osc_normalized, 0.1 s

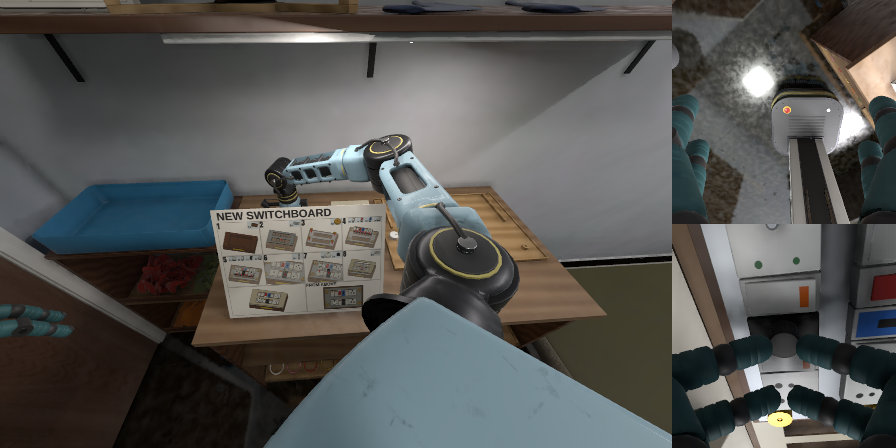R 511 -416 61, -7 -5 -100, 55 -83 0, 12, tips 18 -14 108, 19 15 108, -19 10 106, -19 -10 106. L 522 142 271, 0 0 -100, 0 -100 0, 112, tips 19 66 131, 19 -66 131, -19 -66 131, -19 66 131. Base. Head -54 46. Camera 101 -67 623, 40 -57 -72, -81 -58 0

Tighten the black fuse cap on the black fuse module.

[-0.001, 0.023, 0.000, -0.006, 0.001, -0.330, 0.99, 0.000, -0.009, 0.007, 0.000, 0.006, 0.007, 0.000, 0.006, 0.005, 0.000, -0.008, 0.006, 0.000, 0.000, 0.000, 0.000, 0.000, 0.000, -1.00, 0.000, 0.000, 0.000, 0.000, 0.000, 0.000, 0.000, 0.000, 0.000, 0.000, 0.000, 0.000, 0.000, 0.000, 0.000, 0.000, 0.000]
